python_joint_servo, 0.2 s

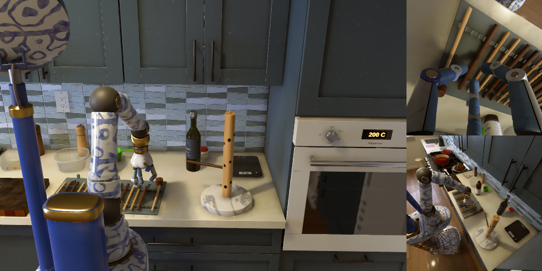R joints -6 12 -14 121 4 47 -98, 427 -39 97, 1 0 -100, 3 100 0, 25, tips 0 -21 147, 18 10 146, -18 10 147. Torso joints 575. Base. Camera -969 -372 906, 92 5 -38, 6 -100 1
arm.servo_j([-0.113, 0.202, -0.243, 2.110, 0.067, 0.823, -1.707])
arm.gripper.move(0.025)
arm.move_thumb(0.000, -0.021, 0.147)
arm.move_index(0.018, 0.010, 0.146)
arm.move_middle(-0.018, 0.010, 0.147)
torso.move(0.575)
base.move(0.000, 0.000, 0.000)

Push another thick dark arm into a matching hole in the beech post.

arm.servo_j([-0.126, 0.248, -0.217, 2.159, 0.073, 0.736, -1.728])
arm.move_index(0.018, 0.010, 0.147)
arm.move_middle(-0.017, 0.011, 0.147)
